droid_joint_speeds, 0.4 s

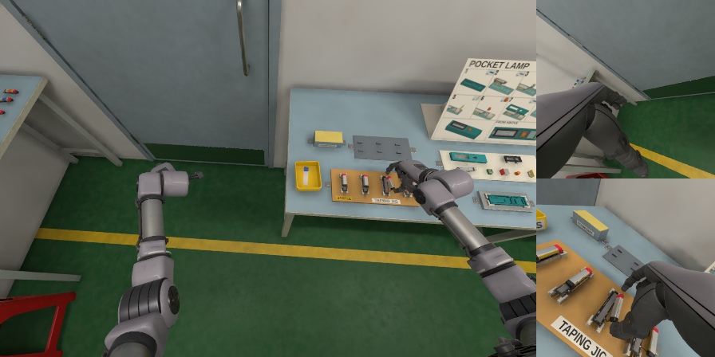R joints -13 47 90 41 -41 19, 421 -550 864, 1 9 -100, 97 -23 -2, 38, tips 15 10 125, 24 84 126, 5 44 74, -11 40 66, -27 38 59. L joints 33 -1 52 150 50 -150, 663 218 833, 3 20 -98, -93 -34 -10, 96, tips 15 12 123, 26 -105 124, 5 -106 125, -16 -106 122, -40 -102 103. Torso joints 554. Base. Camera 218 -18 1644, 40 -12 -91, -29 -96 0

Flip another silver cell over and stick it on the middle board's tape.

[0.02, -0.02, -0.04, 0.04, 0.01, -0.07, 0.60, 0.000, 0.000, 0.000, 0.000, 0.000, 0.000, 0.000, 0.000, 0.000, 0.000, 0.000, 0.000, 0.000, 0.000, 0.000, 0.00, 0.00, 0.00, 0.00, 0.00, 0.00, 0.00, 0.000, 0.000, 0.000, 0.000, 0.000, 0.000, 0.000, 0.000, 0.000, 0.000, 0.000, 0.000, 0.000, 0.000, 0.000, 0.000, 0.000, 0.000, 0.000]
